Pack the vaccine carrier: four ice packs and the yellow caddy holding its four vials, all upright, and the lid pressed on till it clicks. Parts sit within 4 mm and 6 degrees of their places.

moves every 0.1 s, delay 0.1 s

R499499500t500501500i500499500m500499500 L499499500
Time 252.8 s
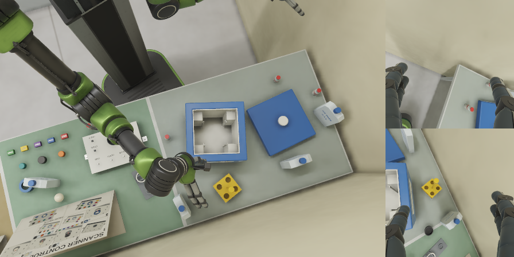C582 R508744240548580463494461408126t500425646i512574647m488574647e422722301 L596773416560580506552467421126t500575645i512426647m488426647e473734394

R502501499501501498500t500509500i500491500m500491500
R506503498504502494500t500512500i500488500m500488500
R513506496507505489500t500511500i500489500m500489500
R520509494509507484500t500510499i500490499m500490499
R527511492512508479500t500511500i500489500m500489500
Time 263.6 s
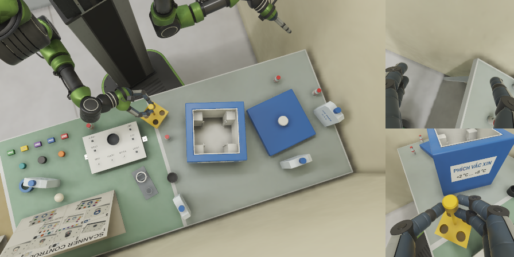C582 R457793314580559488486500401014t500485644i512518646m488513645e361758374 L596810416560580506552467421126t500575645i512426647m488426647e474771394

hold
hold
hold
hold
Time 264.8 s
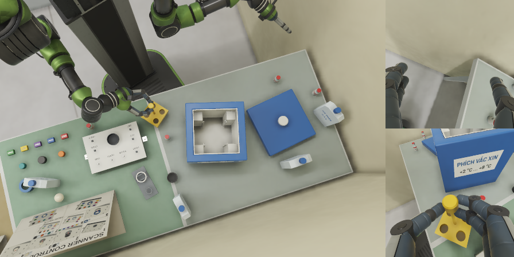C582 R457796315580559490487500401014t500485644i512518646m488513645e361758374 L596810416560580506552467421126t500575645i512426647m488426647e474771394

R499504501
R499506501502500498500
R499507501
R499508500502500499500
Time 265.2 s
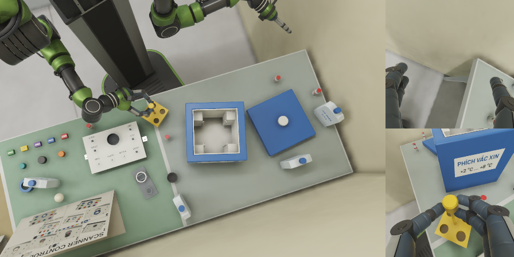C582 R457798316581558491487502401014t500485644i512518646m488513645e362758375 L596810416560580506552467421126t500575645i512426647m488426647e474771394

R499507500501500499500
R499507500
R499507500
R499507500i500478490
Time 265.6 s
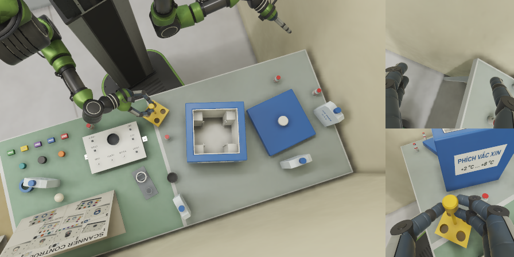C582 R457800316582557491487503401014t500485644i512518646m488513645e362758375 L596810416560580506552467421126t500575645i512426647m488426647e474771394

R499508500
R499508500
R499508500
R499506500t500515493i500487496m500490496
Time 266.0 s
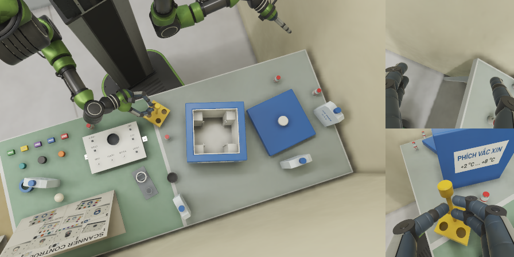C582 R457802316582557491487503401000t500496640i512505641m488505642e363758375 L596810416560580506552467421126t500575645i512426647m488426647e474771394

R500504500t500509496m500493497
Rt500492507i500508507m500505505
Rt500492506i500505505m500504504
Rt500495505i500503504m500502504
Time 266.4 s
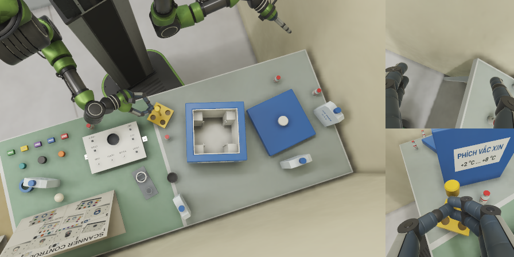C582 R457804316582557491487503401000t500495642i512507644m488506644e363758374 L596810416560580506552467421126t500575645i512426647m488426647e474771394

Rt500501502i500498501m500498501
R499499500t500493501i500506501m500506501 L500499498t500496500i500504500m500504500
R495494499t500485500i500516500m500515500 L502498489502503499500t500488500i500512500m500512500
R491488499t500476500i500526500m500519500 L504495477504506499500t500488500i500512500m500512500
R485481498t500477500i500525499m500523500 L507492462507510498500t500489500i500511500m500511500
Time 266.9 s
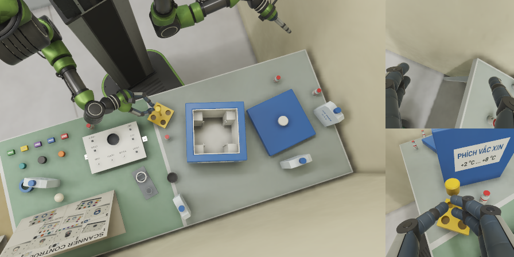C582 R456803316582557491487503401008t500487646i512512646m488512647e363758375 L596810415560580506552467421123t500571646i512431647m488431647e473771394

R483475497499500501500i500517500m500517500 L509490448508513497500t500489500i500511500m500511500
R487470495497498505500i500507500 L511488434510517497500t500489500i500511500m500511500
R494467492492495510500 L513486424511520497500t500489500i500511500m500511500
R498470483485493515500 L514484417511522497500t500489500i500511500m500511500
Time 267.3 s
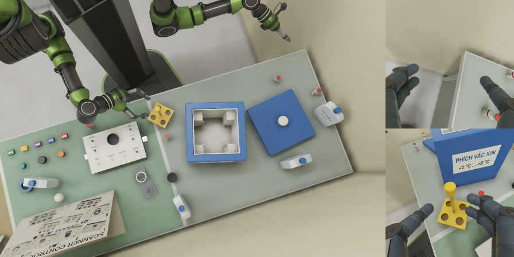C582 R452797315581558491488502401053t500465646i512536646m488533647e367757379 L599807401562578505541473413094t500556646i512445647m488445647e473771395

R498478474477492518500i500499500 L515484414510522498500t500489500i500511500m500511500
R494494462471492519500 L514484413509522500500t500489500i500511500m500511500
R491509453467491519500 L515484413508522502500t500489500i500511500m500511500
R488522442466489518500 L514483413507522504500t500497500i500503500m500503500
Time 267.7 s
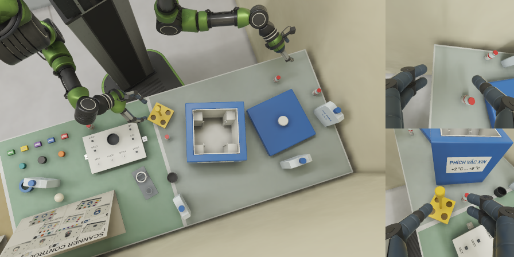C582 R451790308571569484497480402054t500464646i512535646m488535647e365760371 L604802375565576500519484403069t500543646i512458647m488458647e479772397

R486531433466487519500 L514483413507522506500t500489498i500509499m500509499
R482535427468485520500 L513483412507521508500t500498500i500502500m500502500
R477535423470483522500 L513483412507521510500t500489498i500508499m500508499
R467530423473481523500 L512482412507521513500t500501500i500500501m500500501
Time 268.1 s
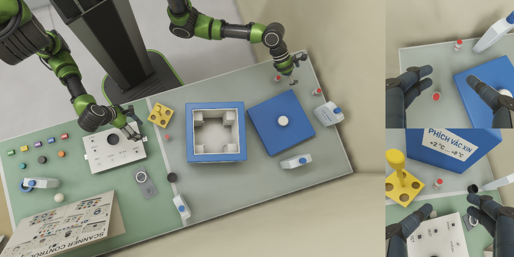C582 R447798288560573467517448416054t500464646i512535646m488535647e370765363 L609798347559580492496493400051t500534645i512466646m488466646e495770392

R456524426476480524500 L511481412507521515500i500499500m500499500
R442514435480479524500 L510480414508520518500i500498500m500498500
R431505445483478524500 L508480416508519519500
R421495457487479523500 L506480424508517520500
